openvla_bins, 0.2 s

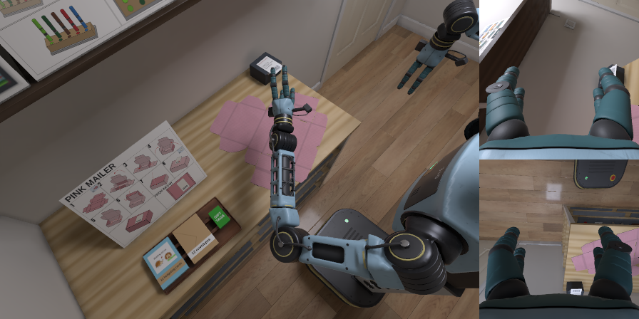R 614 -288 876, 8 45 89, -70 66 -27, 112, tips 19 -66 131, 19 66 131, -19 66 131, -19 -66 131. L 149 -264 856, 6 -96 29, 38 29 88, 112, tips 19 66 131, 19 -66 131, -19 -66 131, -19 66 131. Base. Camera 1774, -8 -45 -89

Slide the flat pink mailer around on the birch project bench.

128 128 128 128 128 128 255 128 128 128 128 128 128 128 128 128 128 128 128 126 138 138 106 229 82 255 128 128 128 128 128 128 128 128 128 128 128 128 128 128 128
